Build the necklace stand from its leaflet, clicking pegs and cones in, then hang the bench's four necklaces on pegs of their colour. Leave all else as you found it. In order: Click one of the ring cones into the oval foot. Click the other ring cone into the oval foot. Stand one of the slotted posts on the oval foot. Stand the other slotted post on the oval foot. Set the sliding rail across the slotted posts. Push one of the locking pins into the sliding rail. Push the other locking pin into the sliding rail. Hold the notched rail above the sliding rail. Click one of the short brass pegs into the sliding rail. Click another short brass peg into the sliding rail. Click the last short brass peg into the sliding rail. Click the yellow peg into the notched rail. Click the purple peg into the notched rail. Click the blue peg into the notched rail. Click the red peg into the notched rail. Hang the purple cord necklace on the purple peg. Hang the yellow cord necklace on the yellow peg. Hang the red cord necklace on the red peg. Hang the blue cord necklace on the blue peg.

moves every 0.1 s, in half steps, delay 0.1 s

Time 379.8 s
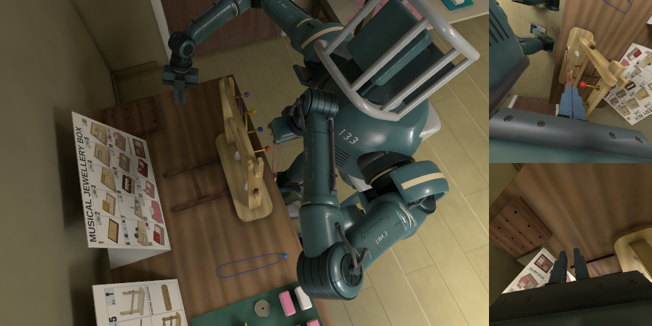C564 R439743421483595475599517499014e506682484 L519690353476595519407484466000e532644268

L498500501
hold
L500500500
hold
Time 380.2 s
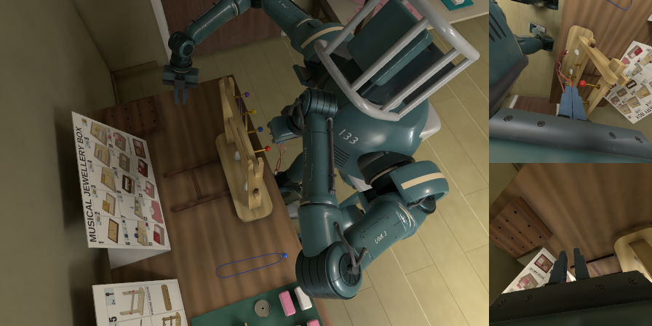C564 R439743421483595475599517499014e506682484 L519690354476595520407483467000e531645268

hold
L490500496
L482500492
L477500492
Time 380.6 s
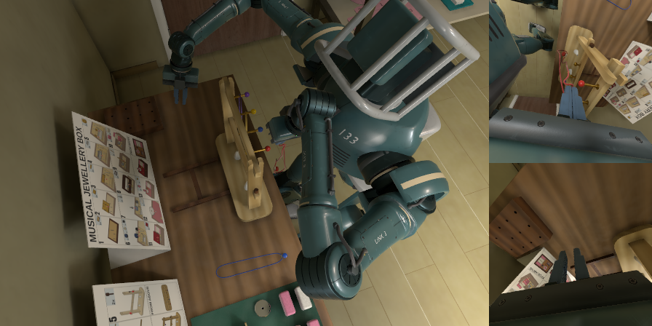C564 R439743421483595475599517499014e506682484 L517690353476595520407483467000e531646267

L477500492
L477502492
L479502491498500501500
L480502493
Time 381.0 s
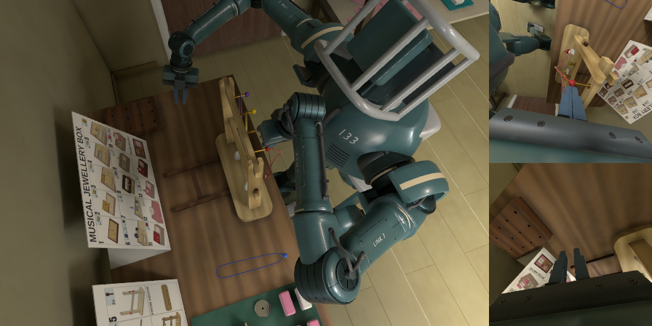C564 R439743421483595475599517499014e506682484 L512690351476595519407483467000e531648266

L478502494
L478504494
L480506493
L488504496
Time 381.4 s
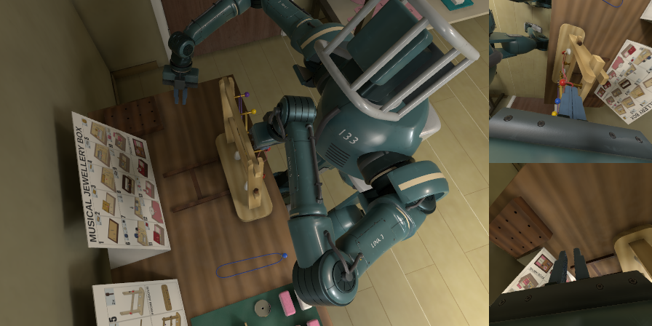C564 R439743421483595475599517499014e506682484 L508691350476595519407483467000e530649266

hold
L500500500
hold
hold
